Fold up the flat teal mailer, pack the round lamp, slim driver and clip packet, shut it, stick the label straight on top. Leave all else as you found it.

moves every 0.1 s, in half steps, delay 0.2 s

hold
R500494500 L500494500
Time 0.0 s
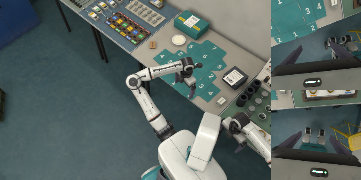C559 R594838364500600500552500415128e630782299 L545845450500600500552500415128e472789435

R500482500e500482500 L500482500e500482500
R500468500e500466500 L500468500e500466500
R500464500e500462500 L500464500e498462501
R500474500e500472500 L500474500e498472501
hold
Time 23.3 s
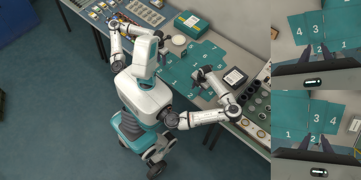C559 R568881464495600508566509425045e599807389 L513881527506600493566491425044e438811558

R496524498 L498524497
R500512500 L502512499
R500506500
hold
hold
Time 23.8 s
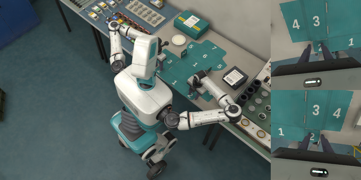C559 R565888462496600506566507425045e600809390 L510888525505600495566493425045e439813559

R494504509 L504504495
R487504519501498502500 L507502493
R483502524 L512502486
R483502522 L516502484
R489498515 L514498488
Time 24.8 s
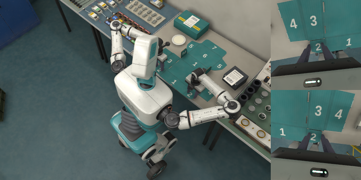C559 R564886464498600506566505425048e599808395 L511886523506600497566494425047e440812559

R479466525540504501500 L521466478495496462500
R475466527538504505500 L523468474492496464500
R470468534532502514500 L528470470484498470500
R468474538525498524500e496510471 L533474464473502480500
R459484546512492534500 L542482455466506490500
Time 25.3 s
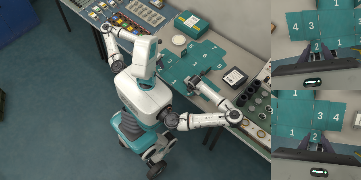C559 R562875467506593535564523427048e599807380 L513875521535594501565477428047e423814555

R452494554503488539500 L549492448463510499500
R448510559497488534500 L551510447466512507510e562490515
R452528554494490526500 L549526448474510509500
R459548546491492519500 L542552455483508510491
R469548542496494512500 L536562465487506506500
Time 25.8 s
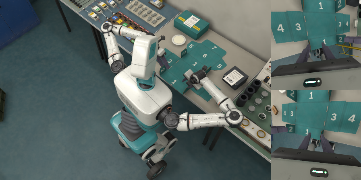C559 R551869478479590537561542432045e600808389 L524868509534590475560458432053e434811558

R482544520499498506500 L519546479
R497546502 L504544495
R502538496 L497536502499500498500
R505526497 L496526505
R503514498 L498514504
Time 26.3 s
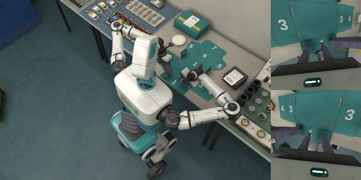C559 R546882484471590532560543433045e600815396 L529882503529590467560456433044e442815559

R503508498 L498506504
R507484495 L496482505
R510456490497500500500e498470487 L493454510501500502500
R514438485495500496500 L487438516506500505500
R519438479490500490500 L481440521511500509500e501460494
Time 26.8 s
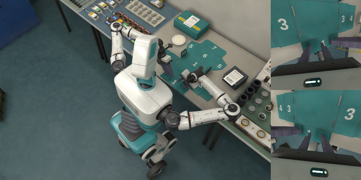C559 R547881483471590533559543432045e600813394 L528881504529590467560456433045e440814559

R525448473485500486500 L477448526515500514500
R525458473482500486500 L475458527516500516500
R516476481487498489500 L482474520513500511500
R509490491494498495500 L493490510506502505500
hold
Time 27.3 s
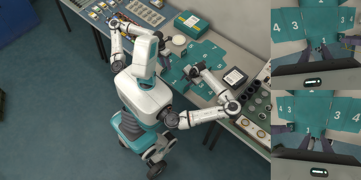C559 R552867477481596522563530428045e598803395 L523867511520595478564470429045e442806558

hold
hold
hold
R500500497496516501538 L519502506497486502521
R502500496493532500500 L539502509495474506500
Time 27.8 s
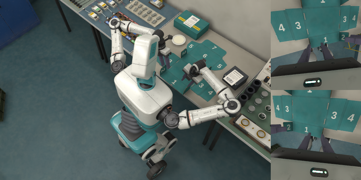C559 R553866477482596521564528428045e598802395 L522866511518596479564472428045e442805558

R502500496493536500500 L547502511493470507500
R502502496491536501500 L547502511492470506500
R503500498491536501500 L545502512492468506500
R503500498490536500500 L546502514493468505500
R504500495492536499500e491478509 L545502512493470505500e535490495
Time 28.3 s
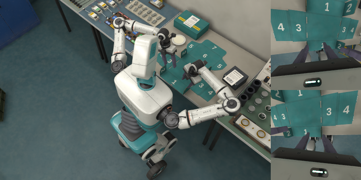C559 R553866476487597519541522411079e597799397 L532866514518596478580473447066e452804558

R502502496493536500500 L545502512495470506500
R502500496491536501500 L547502511495470506500
R504500495491536501500 L547502511492470506500
R502500496493536500500 L545504512492470506500
R502502496493534500500 L544506510493470505500
